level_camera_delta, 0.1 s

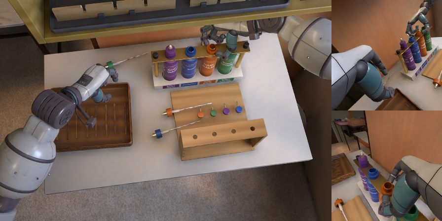R 160 1007 588, -38 87 -33, -67 -1 75, 22, tips 25 29 133, 25 86 135, 9 55 83. L -184 970 428, 25 95 20, -35 28 -89, 24, tips 22 -27 153, 22 -89 155, 9 -55 93. Base. Camera 1195, 0 94 34, 100 0 0

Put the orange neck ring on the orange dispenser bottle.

R500490500500500500509t499494500i499507500m500499504 L526535478493485490501t500500500i500500500m500500500 B500500500
